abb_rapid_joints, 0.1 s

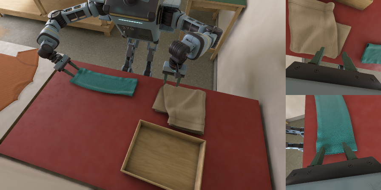R joints 107 61 -79 84 124 -73 -76, 552 -298 39, -1 67 -74, 100 2 1, 56. L joints 133 57 -84 93 91 -99 36, 563 361 175, 14 1 -99, 0 -100 -1, 57. Torso joints 325. Base. Camera 1073 349 833, -50 -15 -85, -28 96 0
T_ROB_R: MoveAbsJ [107.1,61.1,-79.0,84.4,123.6,-72.8,-75.9], vmax, fine, tool0;
T_ROB_R: g_MoveTo 56.0;
T_ROB_L: MoveAbsJ [133.4,56.9,-84.0,93.1,91.4,-98.7,36.2], vmax, fine, tool0;
T_ROB_L: g_MoveTo 56.6;
Set_torso [324.9];
Set_base [0.0,0.0,0.0];

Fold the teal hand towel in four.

T_ROB_R: MoveAbsJ [107.4,60.9,-80.9,84.0,124.1,-71.4,-77.0], vmax, fine, tool0;
T_ROB_L: MoveAbsJ [133.5,56.8,-84.0,93.0,91.4,-98.8,36.2], vmax, fine, tool0;
Set_torso [324.0];
